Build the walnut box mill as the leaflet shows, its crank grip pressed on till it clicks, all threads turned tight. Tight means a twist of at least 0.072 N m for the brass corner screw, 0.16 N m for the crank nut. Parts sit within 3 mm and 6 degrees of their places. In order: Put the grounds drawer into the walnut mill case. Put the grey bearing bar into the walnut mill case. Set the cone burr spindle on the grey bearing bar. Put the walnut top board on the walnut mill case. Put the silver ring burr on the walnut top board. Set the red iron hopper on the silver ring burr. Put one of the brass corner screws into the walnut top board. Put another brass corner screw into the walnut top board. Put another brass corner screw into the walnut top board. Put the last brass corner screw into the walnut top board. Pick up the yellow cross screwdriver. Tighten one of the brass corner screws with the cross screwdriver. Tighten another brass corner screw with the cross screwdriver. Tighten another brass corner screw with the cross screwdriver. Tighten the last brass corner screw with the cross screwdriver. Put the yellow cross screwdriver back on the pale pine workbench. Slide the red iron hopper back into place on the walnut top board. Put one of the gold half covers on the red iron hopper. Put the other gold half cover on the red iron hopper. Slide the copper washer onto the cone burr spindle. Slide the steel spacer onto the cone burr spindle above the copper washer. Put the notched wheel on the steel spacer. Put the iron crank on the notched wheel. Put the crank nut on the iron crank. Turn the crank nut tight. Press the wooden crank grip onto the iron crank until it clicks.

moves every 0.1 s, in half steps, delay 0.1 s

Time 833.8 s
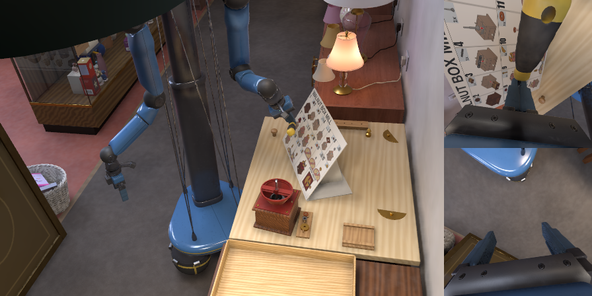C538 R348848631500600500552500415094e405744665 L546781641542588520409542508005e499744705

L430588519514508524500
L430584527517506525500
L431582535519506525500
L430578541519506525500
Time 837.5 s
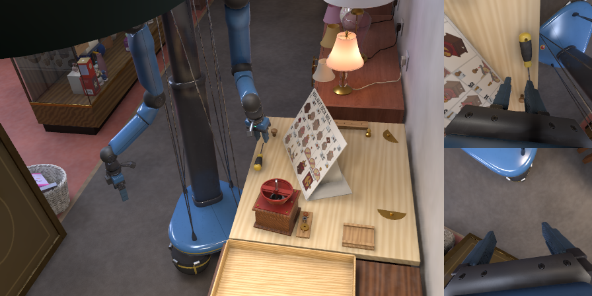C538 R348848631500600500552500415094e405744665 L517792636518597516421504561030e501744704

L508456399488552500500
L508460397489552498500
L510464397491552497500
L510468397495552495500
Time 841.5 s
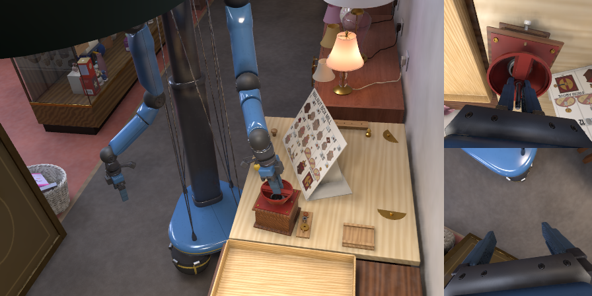C538 R348848631500600500552500415094e405744665 L525789552525596489540500592019e505724639

L497480505500496500500
L493480507498492498500
L490480510498490498500
L486484515500488500500
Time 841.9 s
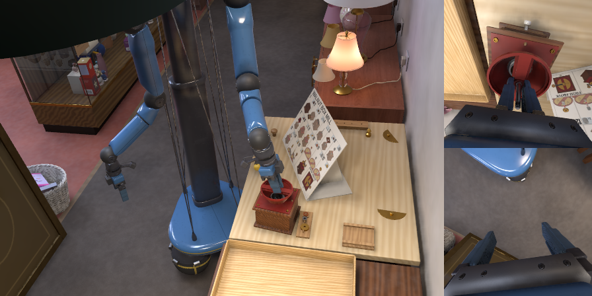C538 R349848630500600500552500415094e405744665 L524788553526596490537500593019e505725640

L484476515500488500500
L486478513498490500500
L490484510498490500500
L492490512500492500500
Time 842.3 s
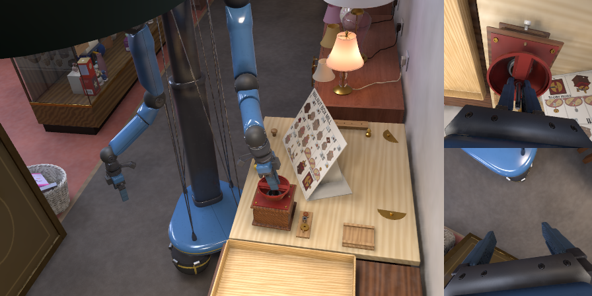C538 R348848630500600500552500415094e405744665 L522786556526596492528500596019e504726641

L493492507
L495494505500498500500
L496496503
L496498503
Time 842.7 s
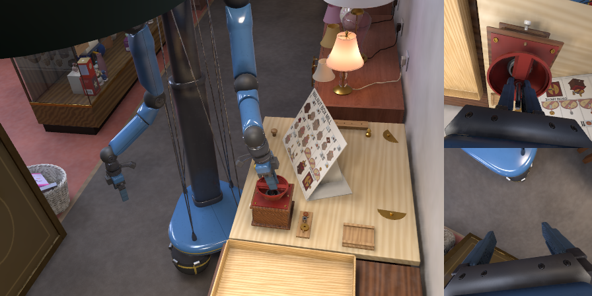C538 R348848630500600500552500415094e405744665 L521787557526596494525499597019e503726641

L496498503
L496496503
hold
hold
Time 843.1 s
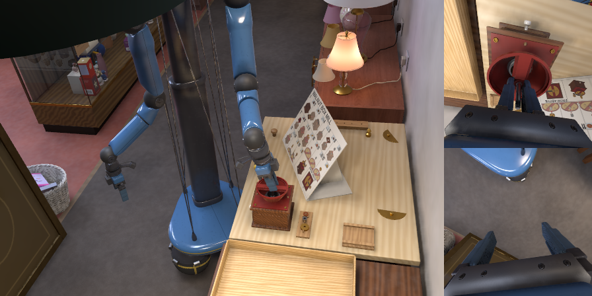C538 R348848630500600500552500415094e405744665 L521789557527596494525500597019e503726641

hold
L498492502
L500504500500500500510
hold
hold
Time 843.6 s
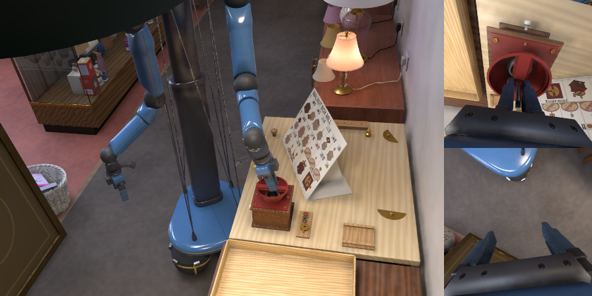C538 R348848631500600500552500415094e405744665 L521789557526596493525500597019e503725640

hold
hold
hold
L499500504
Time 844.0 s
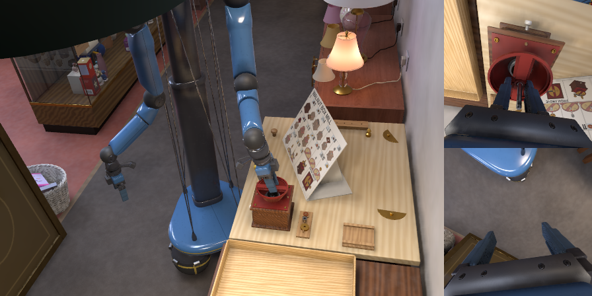C538 R348848631500600500552500415094e405744665 L521789556526596493525500597029e503725640

L499488504
L500474502
L500462500
L500456500
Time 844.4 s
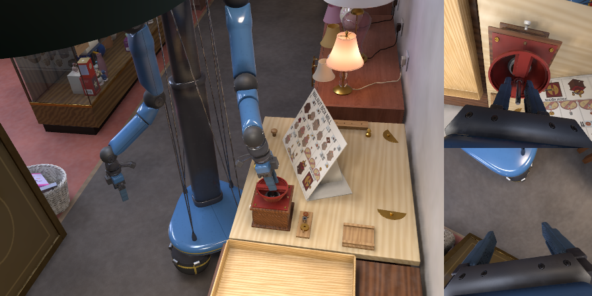C538 R348848631500600500552500415094e405744665 L521785557526596493525500597029e503726641

L500460500
L500466500502500500495
L500470500
L502474502500500500500
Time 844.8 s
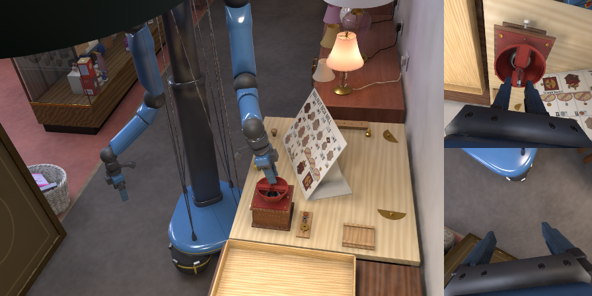C538 R348848631500600500552500415094e405744665 L521776557526596494525499597029e503725640

L505478507
L508482513
L513488518
L516494521500498500500
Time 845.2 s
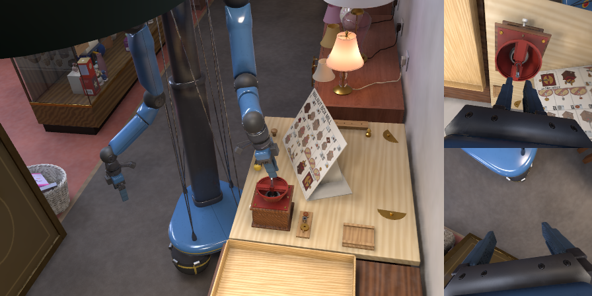C538 R348848631500600500552500415094e405744665 L522771559526596494525500597024e504727642

L519498527
L522500531
L533502545500498500500
L543504559500496500500
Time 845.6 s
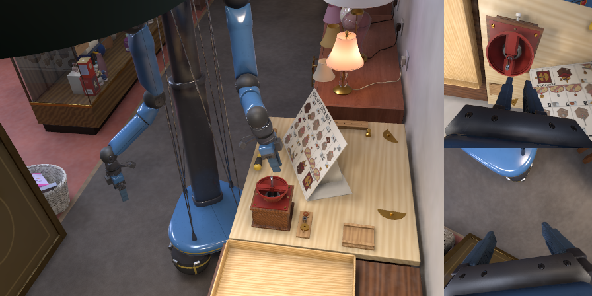C538 R348848631500600500552500415094e405744665 L527771565526596494524500597024e506731648

L552508572500496502500
L560510583500496502500
L562514586500496500500
L562516586502496500500
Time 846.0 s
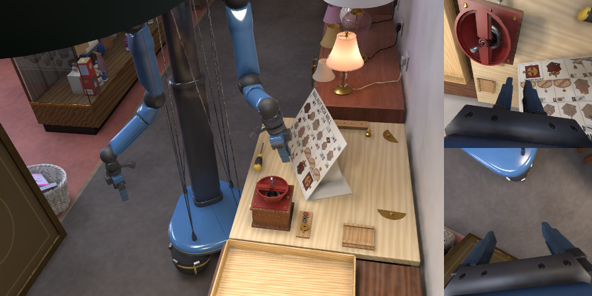C538 R348848631500600500552500415094e405744665 L539772582525597494521500598024e509738663

L562516586502496502500
L557516581500496502500
L544514563500496500500
L530512543
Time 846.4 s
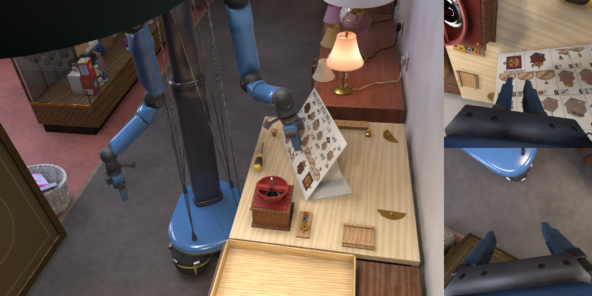C538 R348848631500600500552500415094e405744665 L552775600524597495518500598024e510741675

L516506521
hold
hold
L500502498
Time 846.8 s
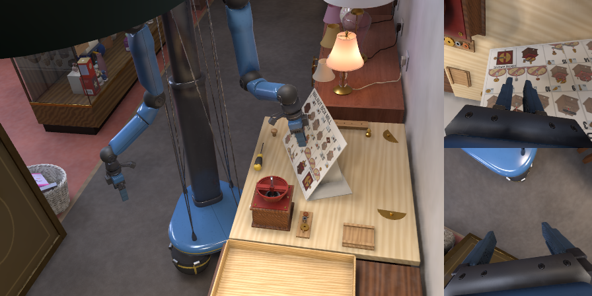C538 R348848631500600500552500415094e405744665 L555776604525597495518500598024e510742677

hold
hold
B501500500
B506500500
